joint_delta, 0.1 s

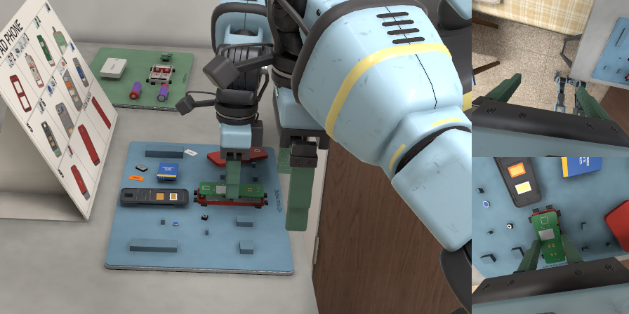R joints 138 36 -114 121 -85 72 81, 422 -145 837, -1 0 -100, 1 -100 0, 43. L joints 145 63 -77 120 118 -113 63, 381 300 1076, 0 0 -100, 0 -100 0, 110. Torso joints 343. Base. Camera 479 1017 1467, -5 -89 -45, -100 2 6

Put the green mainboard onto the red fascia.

R495499498499494497501498 B500500500
